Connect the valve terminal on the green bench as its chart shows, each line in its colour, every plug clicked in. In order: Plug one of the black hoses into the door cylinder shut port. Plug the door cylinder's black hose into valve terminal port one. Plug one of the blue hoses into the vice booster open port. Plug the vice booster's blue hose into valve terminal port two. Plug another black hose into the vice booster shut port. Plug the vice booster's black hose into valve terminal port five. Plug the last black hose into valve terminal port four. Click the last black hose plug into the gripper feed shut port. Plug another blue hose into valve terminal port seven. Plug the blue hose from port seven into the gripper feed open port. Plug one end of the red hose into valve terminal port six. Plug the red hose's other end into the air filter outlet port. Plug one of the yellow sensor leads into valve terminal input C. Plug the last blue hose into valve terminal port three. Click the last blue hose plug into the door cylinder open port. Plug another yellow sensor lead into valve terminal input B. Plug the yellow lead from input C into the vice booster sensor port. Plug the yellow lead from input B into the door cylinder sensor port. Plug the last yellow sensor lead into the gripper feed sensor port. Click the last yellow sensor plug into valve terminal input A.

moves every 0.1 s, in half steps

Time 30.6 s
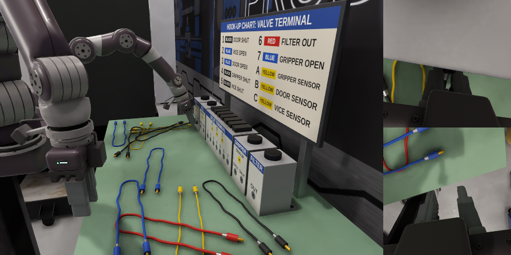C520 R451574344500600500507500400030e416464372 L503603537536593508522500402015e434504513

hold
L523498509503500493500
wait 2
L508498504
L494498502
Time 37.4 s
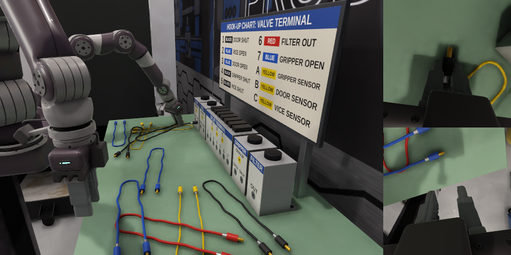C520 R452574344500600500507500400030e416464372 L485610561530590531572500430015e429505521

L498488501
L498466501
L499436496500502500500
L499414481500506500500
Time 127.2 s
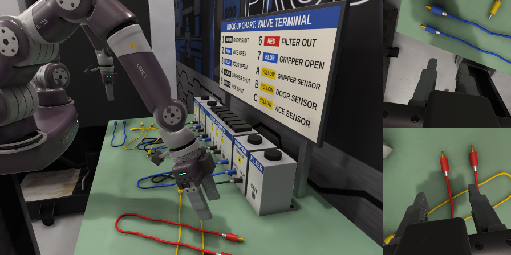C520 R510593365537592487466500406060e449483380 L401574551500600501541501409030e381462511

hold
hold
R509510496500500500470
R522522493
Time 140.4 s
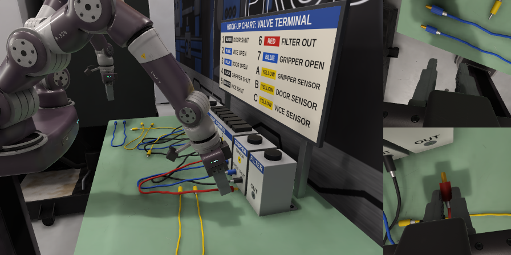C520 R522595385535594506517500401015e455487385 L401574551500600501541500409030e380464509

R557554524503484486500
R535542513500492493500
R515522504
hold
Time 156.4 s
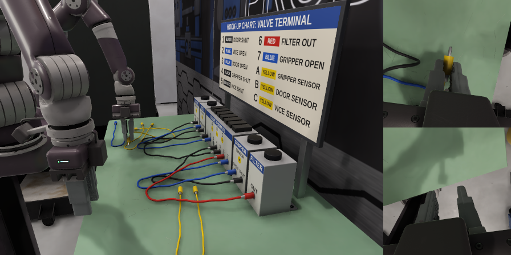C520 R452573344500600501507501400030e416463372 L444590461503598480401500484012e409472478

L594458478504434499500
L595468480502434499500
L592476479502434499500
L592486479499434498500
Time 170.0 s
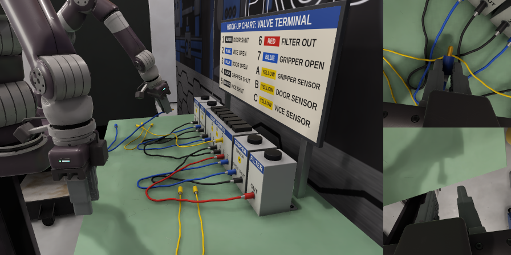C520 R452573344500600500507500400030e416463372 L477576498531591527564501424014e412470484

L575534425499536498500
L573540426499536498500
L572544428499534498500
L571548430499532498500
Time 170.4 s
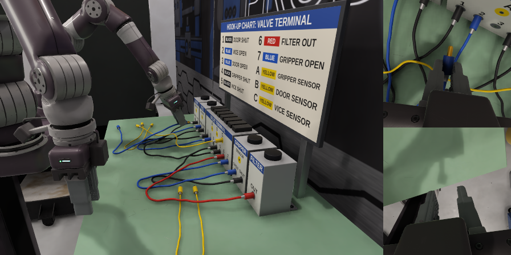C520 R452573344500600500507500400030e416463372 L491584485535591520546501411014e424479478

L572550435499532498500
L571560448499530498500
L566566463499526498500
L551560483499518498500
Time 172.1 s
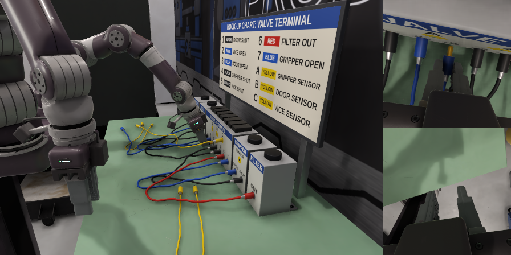C520 R452573344500600500507500400030e416463372 L513602473536593509523500403014e440502475

L512498504
L512498504
hold
hold
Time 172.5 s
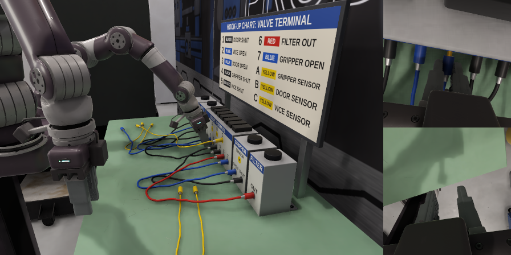C520 R452573344500600500507500400030e416463372 L515602473536593509523501403014e441503475

hold
L512498504
L522498504
L521498505
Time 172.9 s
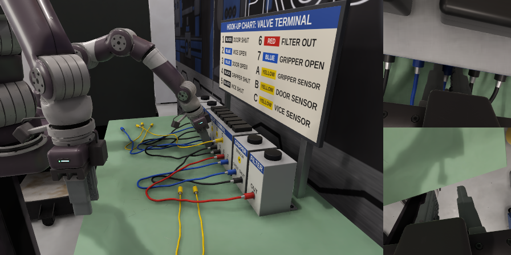C520 R451573344500600500507500400030e416463372 L516602474535593509523501403014e442505476

L521496505
hold
hold
L503496501
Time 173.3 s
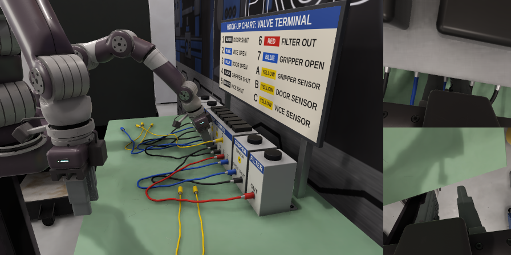C520 R451573344500600500507500400030e416463372 L517603474535593509522501403014e443506476

L494496499
hold
L497496499499500498514
L498496501500500500513
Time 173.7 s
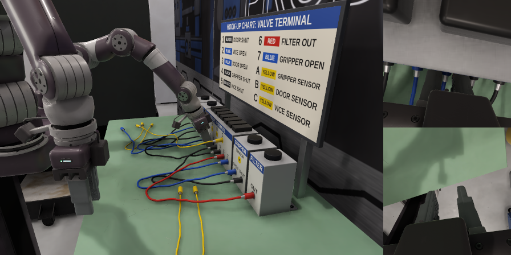C520 R452573344500600500507500400030e416463372 L517603474536593509523500403019e442505476

L498496501
hold
hold
hold
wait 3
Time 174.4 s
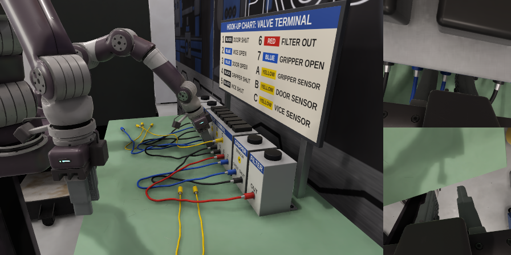C520 R452573344500600500507500400030e416463372 L517602474536593509523501403027e442505476

L484478498500498500503
L470456498500494500500
L448440509499482498500
L427440525499472498500
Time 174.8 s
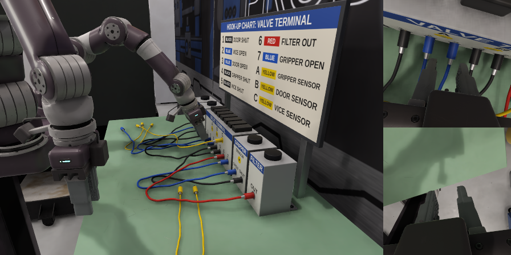C520 R452573344500600500507500400030e416463372 L510593475536592512531500405030e438496475

L414450541500462500500
L411462555499456503530
L409472561499454503500
L407478565498452501500
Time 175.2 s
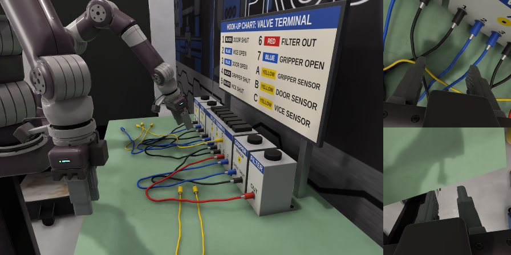C520 R452573344500600500507500400030e416463372 L492586486531592522558500419060e427483478

L407482565500450500500
Re500502500 L405486566501450502500e466462518
L404492565501452502500
L404496565501452502500
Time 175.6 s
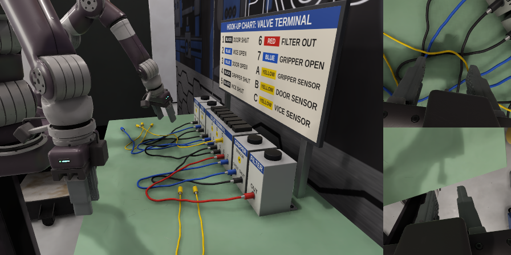C520 R452573344500600500507500400030e416463372 L472583499522592532583499444060e419474482

L404498565501450502500
L402498566501450502500
L402502566501450502500
L401504564501450502500
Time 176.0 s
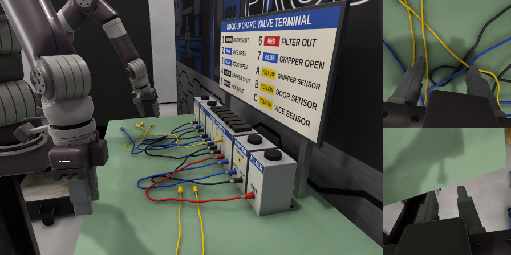C520 R452573344500600500507500400030e416463372 L455583511512592537596499472060e412471487

L403510563500450500500
L404514562500452500500
L406520561501452502500
L405524559501452502500
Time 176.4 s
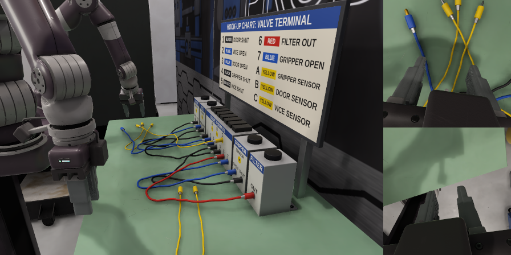C520 R452573344500600500507500400030e416463372 L433587525497592538599499511060e407470494

L406528558501452502500e493512543
L410528556501454502500e494514548
L428522544501464502500e496514541
L448516530501474502500
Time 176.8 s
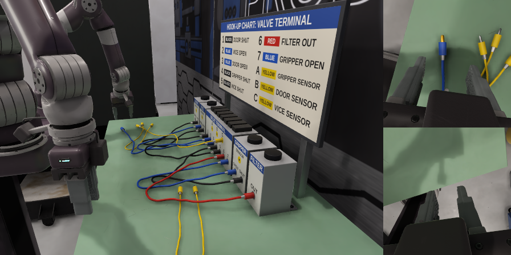C520 R452573345500600500507500400030e416463372 L417592535486592536592500538060e405473503

L472506516501486502500
hold
hold
L497500499
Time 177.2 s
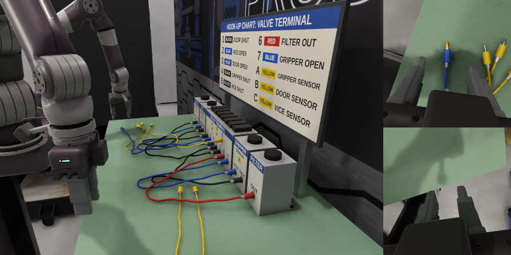C520 R452573344500600500507500400030e416463372 L415593537484592536591500542060e405474505

hold
hold
L498520504502492499470
L500542507502484499500
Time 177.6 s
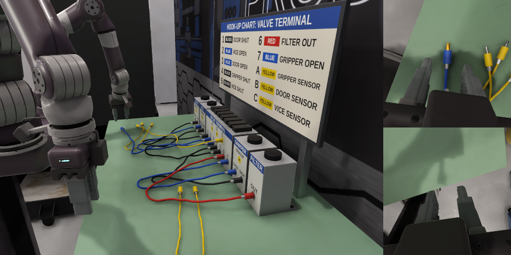C520 R452573344500600500507500400030e416463372 L415596537482592536589499545031e406475506

L499566510500484500500
Re500498500 L498578511501486502500e525574519
Re500498500 L497562507e510562508
Re500498500 L497534502e500534500
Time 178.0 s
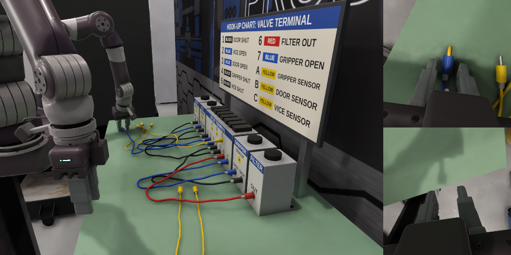C520 R452573345500600500507500400030e416463372 L415610539478591535585500553030e412489510

L497512499e500514500
Re502498499 L500506500e496508498
L498506501
hold
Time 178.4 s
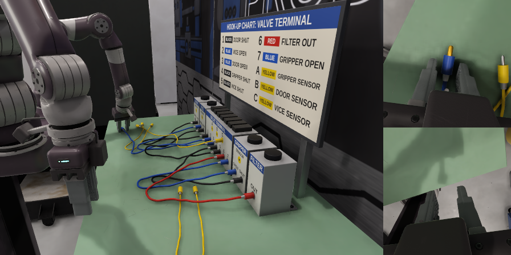C520 R452573344500600500507500400030e416462372 L415610539479591535585500552030e411491510

hold
L498504501
L498504501500498500470
hold
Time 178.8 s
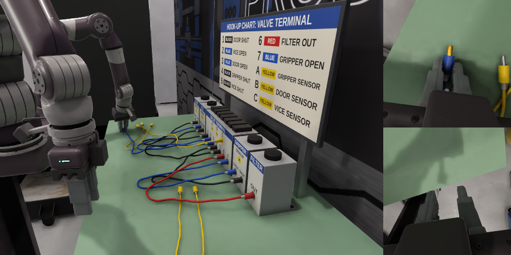C520 R452573344500600500507500400030e416463372 L415610539478591535585500553015e411491509

hold
hold
L499498503
L499478503501504497500e479482487
L502450503502508499500e465462480
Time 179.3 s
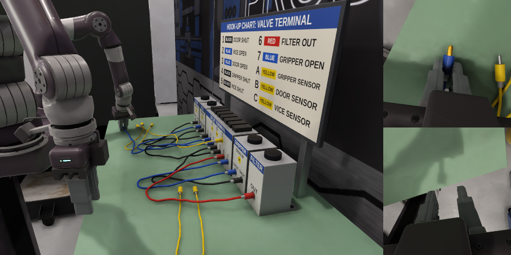C520 R452573345500600500507500400030e416463372 L415607539480591535586499551014e410489509

L509420503500514500500
L522400504498524501500
L541398506498536501500
L558404511501544502500
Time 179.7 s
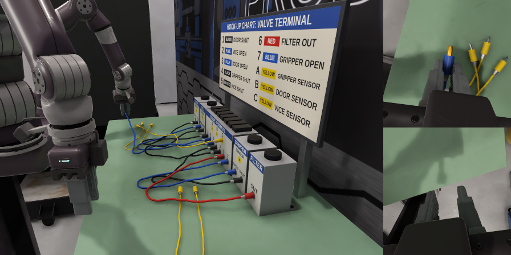C520 R452573344500600500507500400030e416463372 L422587540488592538595499532014e401475502

L572412514501552502500
L581420513501558502500
L591434513500564500500
L595450513498568501500
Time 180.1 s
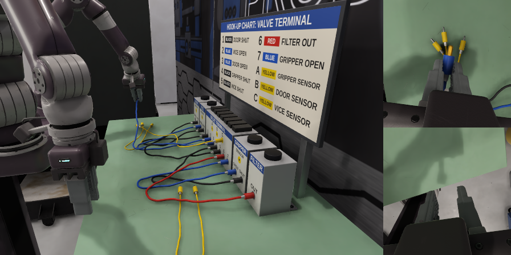C520 R452573344500600500507500400030e416463372 L439572542504592540599500490014e397466498

L599470515500570500500
L601488514500572500500
L600506512500572500500
L599522511499570498500
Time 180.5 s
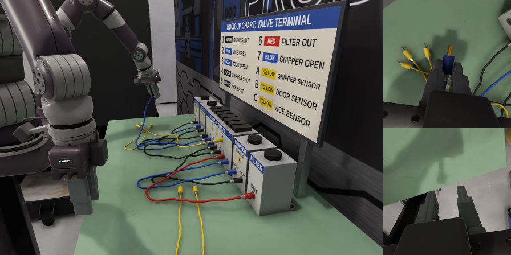C520 R452573344500600500507500400030e416463372 L461571545522592532581501442014e403468502

L596542510499570498500
L590558512502568499500
L583572512502562499500
L576580509502554499500
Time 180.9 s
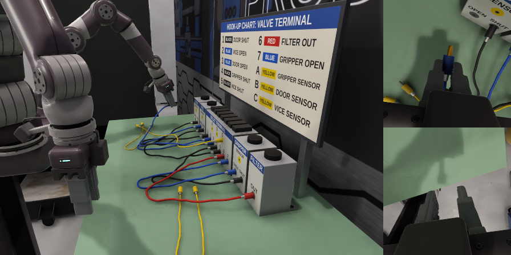C520 R452573345500600500507500400030e416463372 L480584547533593518546501411014e416479511

L570586508499546498500
L563586508499538498500
L548572506501526497500
L529550504501514497500
